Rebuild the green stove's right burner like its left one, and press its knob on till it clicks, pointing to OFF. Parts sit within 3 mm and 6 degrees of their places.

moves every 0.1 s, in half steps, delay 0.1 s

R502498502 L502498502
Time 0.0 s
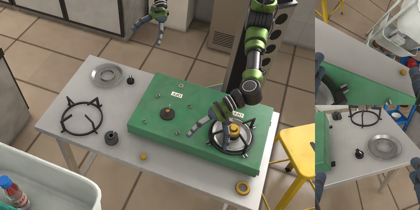C553 R490759558449559438419491558126t500425646i512574647m488574647e583706633 L553760413464577447407463509126t500575645i512426647m488426647e606707524

L502482502502502498500
L500458502503506493500
L479446515504510489500
L446450535507514484500
L416464554506516480500
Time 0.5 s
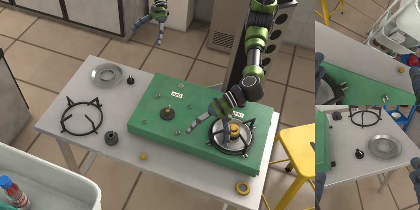C553 R490759558449559438419491558126t500425646i512574647m488574647e583706633 L549753415466580450406468513126t500575645i512426647m488426647e606707523

L400472564505518478500
R500500502 L394480567505518478500
L392484568505518478500
L392488568505518478500
L392490568503520477500
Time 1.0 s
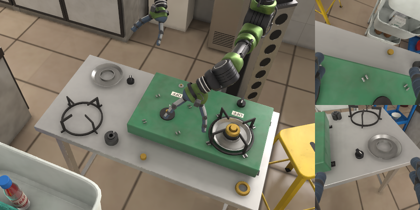C553 R490759558449559438419491558126t500425646i512574647m488574647e583706633 L526749429475587458404484524126t500575645i512426647m488426647e604707520

L398496564501520477500
L403500561499518480500
L421506551500514484500
L441514540499512488500
L465514525500508492500
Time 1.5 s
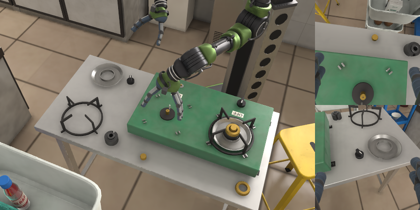C553 R490759558449559438419491558126t500425646i512574647m488574647e583706633 L507750440483590460407498536126t500575645i512426647m488426647e596706515

hold
L495502505
hold
hold
hold
hold
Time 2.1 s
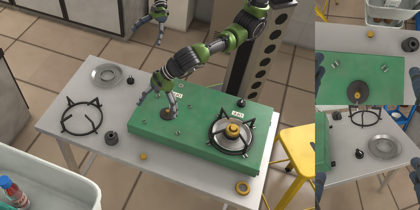C553 R490759558449559438419491558126t500425646i512574647m488574647e583706633 L505751442484591461407500537126t500575645i512426647m488426647e595705514

hold
L504496501
hold
hold
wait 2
B502498504
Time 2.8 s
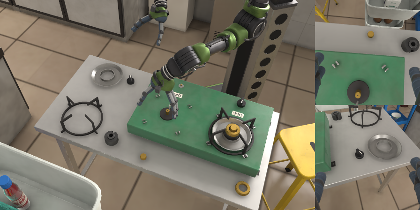C553 R490759558449559438419491558126t500425646i512574647m488574647e583706633 L505751442484591461407500537126t500575645i512426647m488426647e595705514

B506494514
B512489528
B518484542
B523479554
B528475563
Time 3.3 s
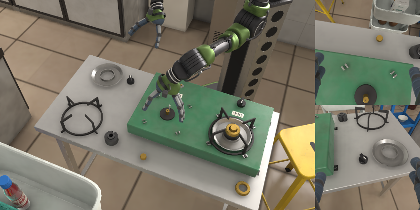C553 R486759548457559432413491548126t500425646i512574647m488574647e569706634 L514751435489591459404500526126t500575645i512426647m488426647e594705517

B531473571
B533472576
B534471578
B533472576
B531473572
